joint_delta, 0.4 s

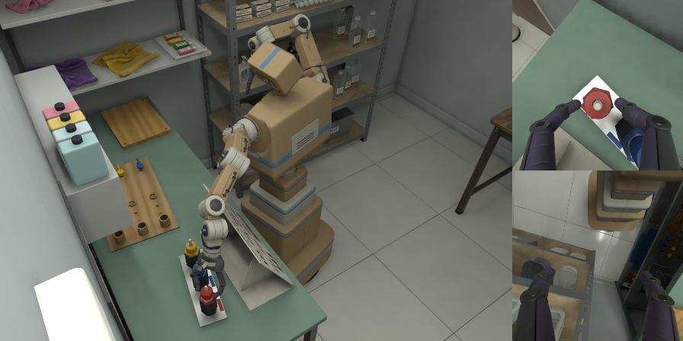R joints 144 18 -97 108 -83 47 90, 313 -146 238, 0 0 -100, 0 100 0, 126, tips 0 -74 146, 0 74 147. L joints 63 142 -119 47 -39 38 -139, -318 785 125, -15 38 -91, 93 37 0, 51, tips 0 34 146, 0 -33 146. Torso joints 350. Base. Camera -976 1237 1400, 50 -53 -68, -73 -68 -1

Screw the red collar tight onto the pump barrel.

R500501500500500500500500i500500500 L476385488389367493736498t500498500i500502500 B500500500
